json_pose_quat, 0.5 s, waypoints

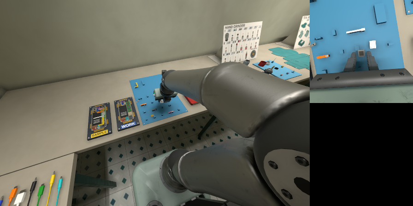R 380 -54 33, 40 -4 -92, -10 -100 0, 27. Camera 5 124 485, 61 -22 -76, -33 -94 0
{"arm": {"position": [0.380, -0.054, 0.033], "rotation": [0.012, 0.978, -0.048, 0.204], "gripper": 0.027}}

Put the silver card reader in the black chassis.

{"arm": {"position": [0.381, -0.054, 0.016], "rotation": [0.014, 0.980, -0.048, 0.194]}}
